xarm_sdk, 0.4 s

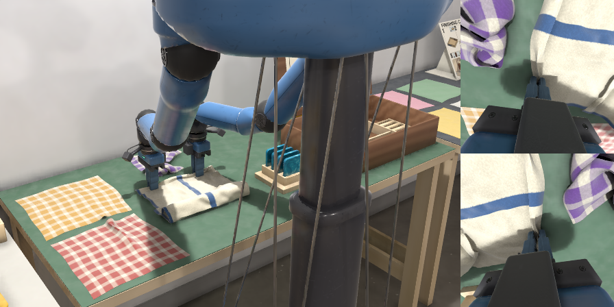R 602 -117 814, 0 0 -100, 100 -3 0, 10. L 610 53 814, 1 0 -100, -100 3 -1, 6. Base. Camera -855 792 1678, 74 -53 -42, -59 -81 -1
right.set_servo_cartesian([602.1, -116.5, 813.6, 179.8, 0.0, 88.5])
right.set_gripper_position(92)
left.set_servo_cartesian([610.3, 53.4, 813.6, -179.5, 0.2, -91.8])
left.set_gripper_position(52)
base.move(0.0, 0.0, 0.0)

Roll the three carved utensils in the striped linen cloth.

right.set_servo_cartesian([599.4, -115.9, 812.6, 179.7, 0.0, 88.5])
right.set_gripper_position(27)
left.set_servo_cartesian([607.4, 53.0, 812.2, -179.5, 0.2, -91.8])
left.set_gripper_position(25)
base.move(-0.1, -0.1, 0.0)
